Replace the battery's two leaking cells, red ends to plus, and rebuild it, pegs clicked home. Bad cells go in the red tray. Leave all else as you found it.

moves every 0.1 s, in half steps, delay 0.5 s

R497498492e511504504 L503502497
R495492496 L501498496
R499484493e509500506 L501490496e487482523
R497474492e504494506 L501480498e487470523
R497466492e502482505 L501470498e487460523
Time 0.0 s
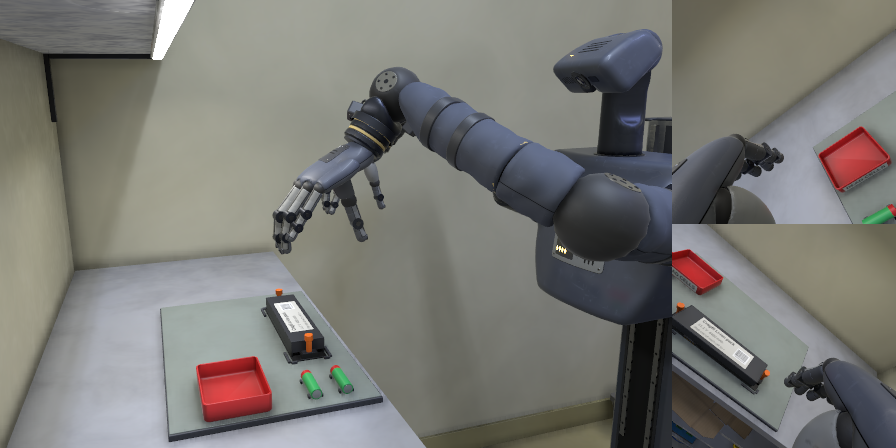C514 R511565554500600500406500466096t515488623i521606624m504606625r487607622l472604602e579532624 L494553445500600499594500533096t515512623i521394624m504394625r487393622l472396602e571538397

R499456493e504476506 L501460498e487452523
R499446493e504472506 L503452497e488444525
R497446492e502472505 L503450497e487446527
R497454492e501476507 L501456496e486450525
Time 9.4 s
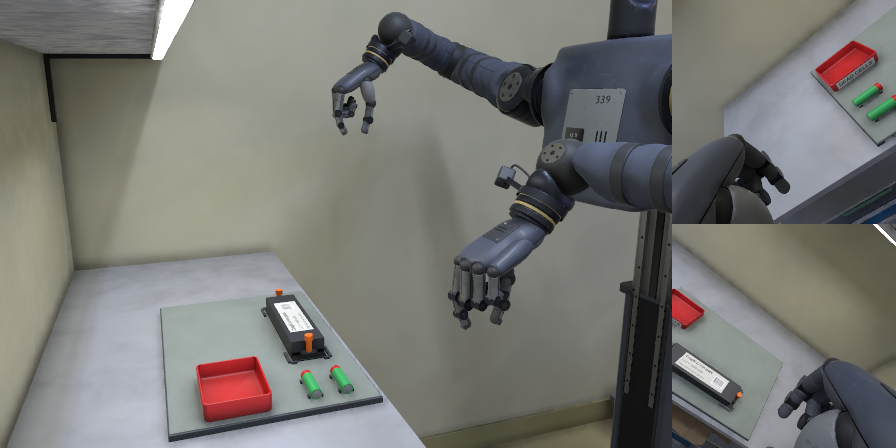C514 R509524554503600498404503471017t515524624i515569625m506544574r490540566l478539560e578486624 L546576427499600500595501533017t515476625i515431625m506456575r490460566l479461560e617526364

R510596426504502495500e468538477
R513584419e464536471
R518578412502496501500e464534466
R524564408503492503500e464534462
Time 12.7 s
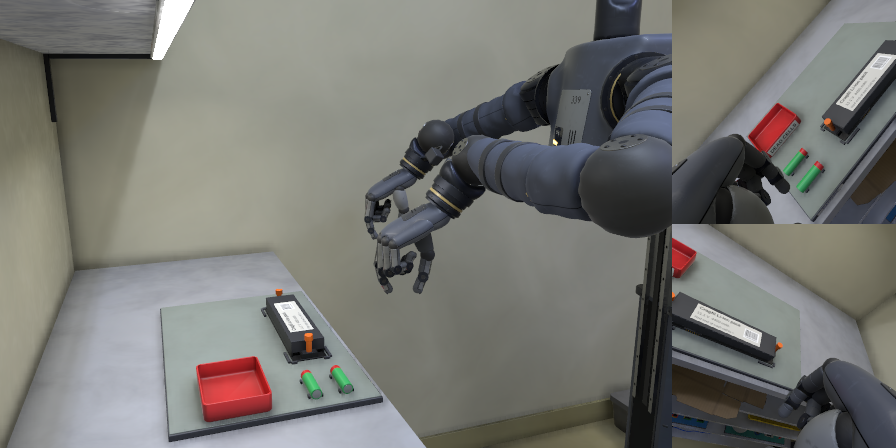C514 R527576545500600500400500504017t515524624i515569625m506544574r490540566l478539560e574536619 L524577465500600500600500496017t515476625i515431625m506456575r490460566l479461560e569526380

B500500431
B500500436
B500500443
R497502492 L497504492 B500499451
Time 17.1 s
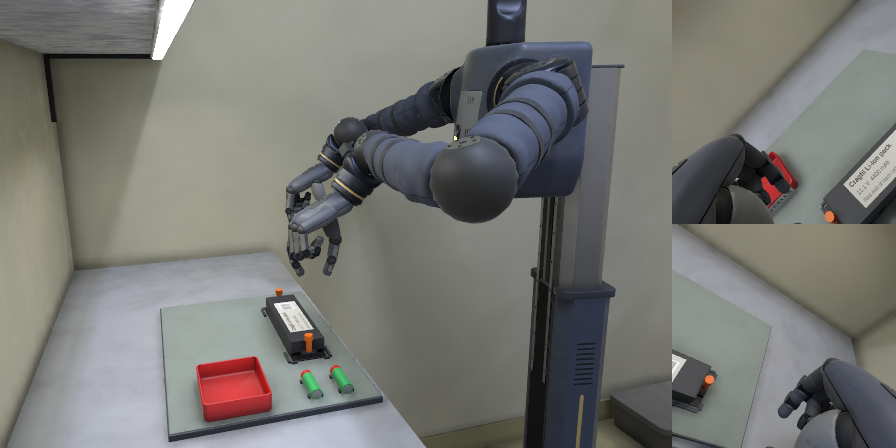C514 R482576560500600500401500489017t515524624i515569625m506544574r490540566l478539560e519535643 L491576480500600500599500511017t515476625i515431625m506456575r490460566l479461560e543527405

R502502494 B501501512
L503498510500502500500
R503502510
hold
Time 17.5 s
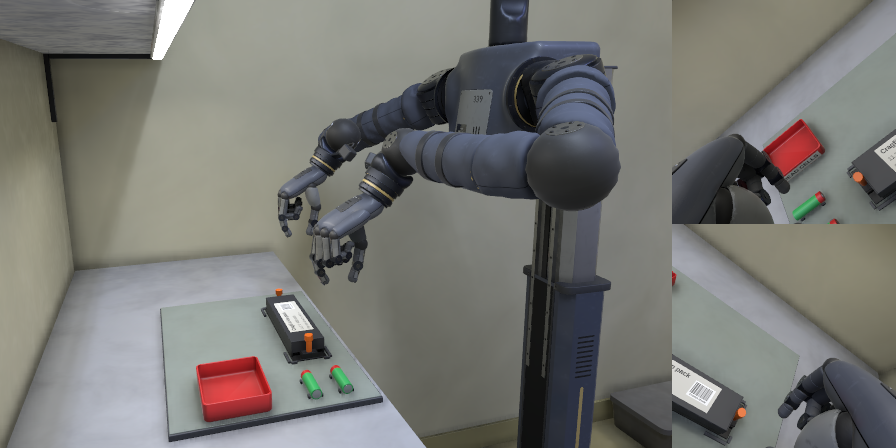C514 R480576545500600499403500474017t515524624i515569625m506544574r490540566l478539560e501536627 L501575467500600499596501527017t515476625i515431625m506456575r490460566l479461560e566526398

hold
hold
hold
L500502500
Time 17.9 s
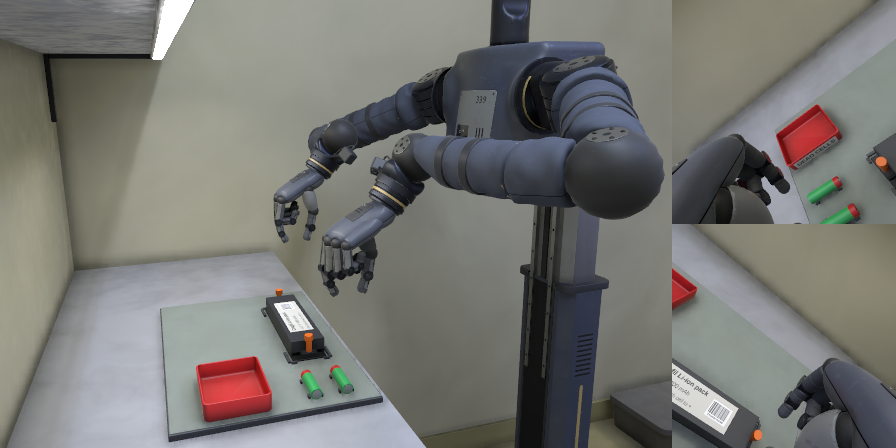C514 R479576537500600500405500470017t515524624i515569625m506544574r490540566l478539560e496536622 L504576461500600500595500531017t515476625i515431625m506456575r490460566l479461560e572526396

R500502500
hold
hold
R503510477494496498500t500505500i500495500 L493514508504500501500t500497500 B500500500
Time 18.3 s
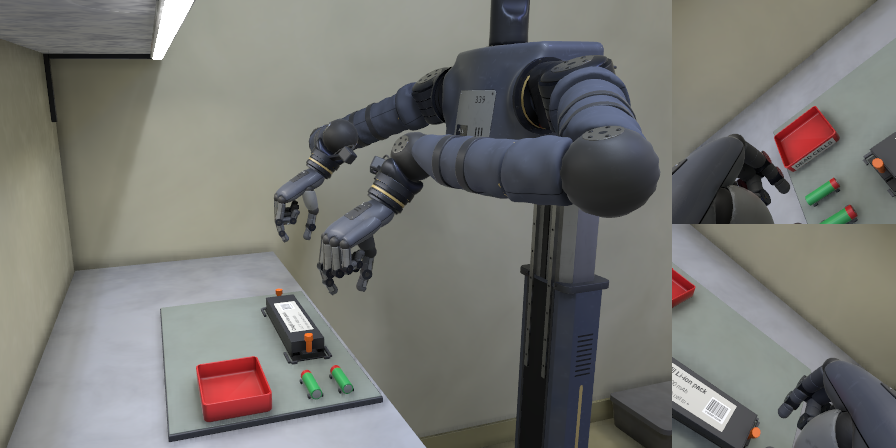C514 R479576537500600500405500470017t515524624i515569625m506544574r490540566l478539560e496536622 L503576461500600501595500530017t515476625i515431625m506456575r490460566l479461560e572526396

R503522460485492494500 L482528523505500504500t501488497i501510498m500500498r500500499l500500499
R503536443478488489500t500501500i500499500 L470542538509500506500t500497500i500503500m500500499r499500500l501500500
R500542429473486487500t501512497i502488497m500500499r500500498l501500499 L460550546512500507500t501489497i501509498m500500499r500500499l500500499
R501546421471484486500t500502500i500499500m501500500r500500499l501500500 L458558550512500507500t502480494i503518494m500500497r500500497l500500498
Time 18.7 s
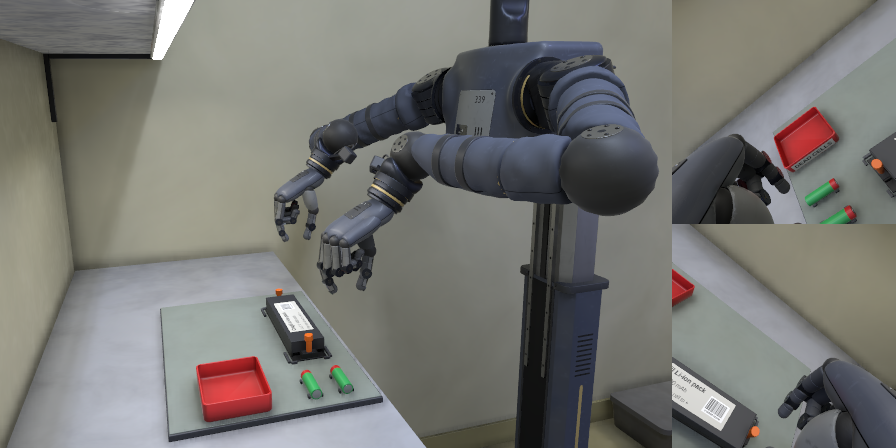C514 R479576538500600500405500470017t515524624i515569625m506544574r490540566l478539560e496536622 L503576461500600500595500530017t515476625i515431625m506456575r490460566l479461560e572526396

R503548422469484486500t500510497i501489497m500500499r500500499l501500499 L460560551512500507500t500504501i499498501m500500501r500500501l500500501
R504548424469484486500t499496501i499505501m500500501r500500501l500500501e519522507 L464562546512500507500r500500501l500500501e448546548
R502548430468486487500i499504501e517520507 L472560538510500506500r500500502
R501552438472488489500 L482550523
